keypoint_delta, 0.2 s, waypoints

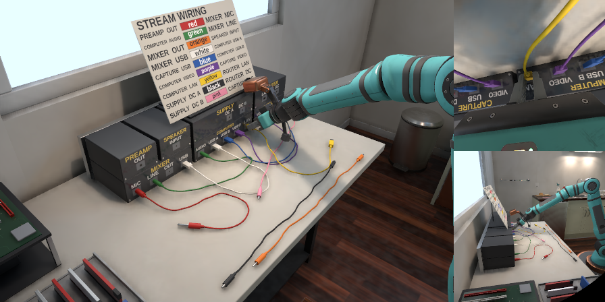R 96 642 1128, -58 63 51, -66 0 -75, 15. Camera 677, 0 56 83, 100 0 0

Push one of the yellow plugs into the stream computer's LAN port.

R500500499508499509492499491
